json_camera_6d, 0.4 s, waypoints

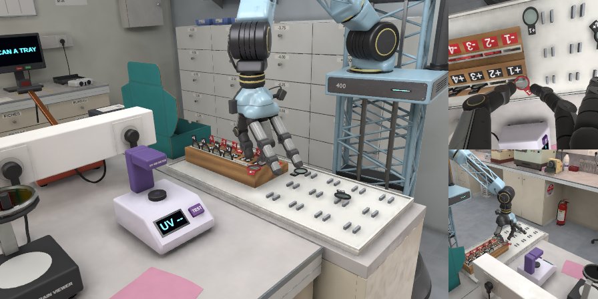R 77 12 901, 6 92 38, 52 30 -80, 27, tips 0 -26 176, 30 125 157, 0 24 178, -30 125 157. Camera 430, -5 -94 -35
{"arm": {"position": [0.077, 0.012, 0.901], "rotation": [0.852, -0.252, 0.460, 0.520, 0.298, -0.801], "gripper": 0.027, "thumb": [0.000, -0.026, 0.176], "index": [0.030, 0.125, 0.157], "middle": [0.000, 0.024, 0.178], "ring": [-0.030, 0.125, 0.157]}}

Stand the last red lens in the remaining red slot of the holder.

{"arm": {"position": [0.073, 0.008, 0.889], "rotation": [0.995, -0.061, -0.076, -0.031, 0.543, -0.839], "gripper": 0.027, "thumb": [0.000, -0.026, 0.176], "index": [0.030, 0.124, 0.157], "middle": [0.000, 0.024, 0.178], "ring": [-0.030, 0.125, 0.157]}}
